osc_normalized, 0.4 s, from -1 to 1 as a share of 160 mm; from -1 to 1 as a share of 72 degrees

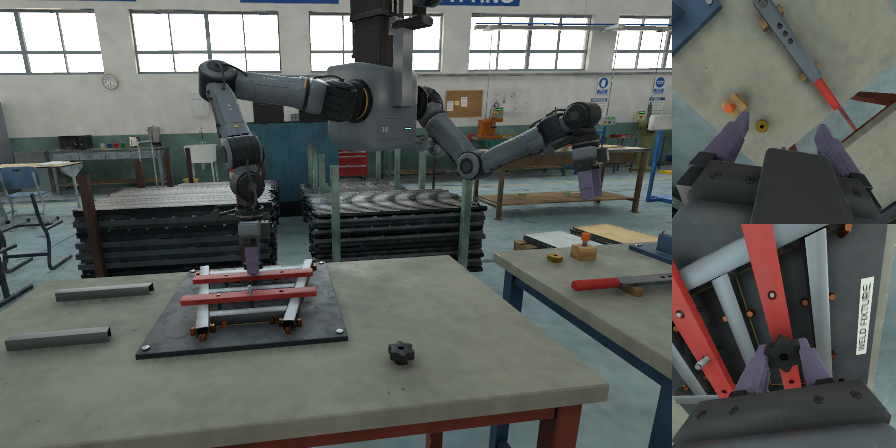R 63 -598 59, 0 0 -100, -76 65 0, 42. L 659 77 209, 24 -7 -97, -1 -100 7, 94. Base. Camera 858 -1142 409, -66 71 -25, 74 68 -2

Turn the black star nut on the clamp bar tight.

[-0.001, 0.005, -0.001, -0.003, -0.005, -0.697, 0.32, 0.000, 0.000, 0.000, 0.000, 0.000, 0.000, -1.00, 0.000, 0.000, 0.000]
